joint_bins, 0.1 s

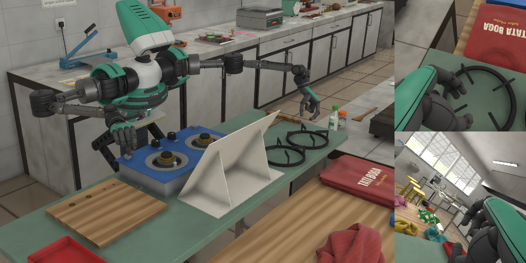R joints 106 100 -94 120 12 -46 81, 560 -502 218, 64 -30 -71, 64 -30 71, 18, tips 17 24 107, 17 70 108, 6 44 74, -10 40 66, -22 39 59. L joints 105 46 -95 37 105 -64 39, 703 435 107, 4 -55 -83, -75 -56 34, 33, tips 15 -23 124, 23 -71 125, 6 -71 125, -10 -40 66, -21 -39 60. Torso joints 187. Base. Camera 1595 -1370 872, -60 69 -40, 76 66 0

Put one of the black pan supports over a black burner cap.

128 128 128 128 128 128 128 49 128 128 128 128 128 128 128 128 128 128 128 128 128 128 128 126 128 129 128 128 129 127 87 128 128 128 128 128 128 128 128 128 128 128 128 128 128 128 128 128 128 128
